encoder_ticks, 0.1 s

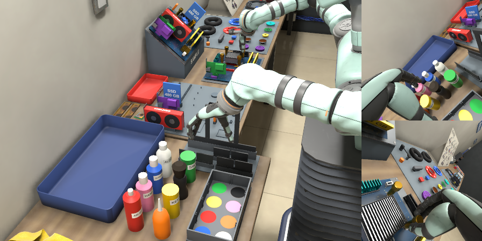R joints 84 89 -79 105 95 -106 146, 527 -463 65, 0 -1 -100, 29 -96 1, 15, tips 14 25 105, 20 51 105, 5 53 106. L joints 70 129 -46 123 -90 66 -173, 425 407 234, -6 0 -100, -100 0 6, 81, tips 13 10 103, 18 -89 104, 3 -90 105. Torso joints 158. Base. Camera 215 1151 841, 30 -76 -58, -94 -34 -4
3001,3064,1150,3239,3124,838,3712,15,14,25,105,20,51,105,5,53,106,2840,3512,1520,3446,1026,2800,83,81,13,10,103,18,-89,104,3,-90,105,158,0,0,2048

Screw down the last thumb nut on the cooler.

2935,3153,1190,3302,2972,1117,3342,22,13,20,105,20,57,105,5,58,106,2839,3509,1521,3444,1024,2801,84,81,13,10,103,18,-89,104,3,-90,105,158,0,0,2048
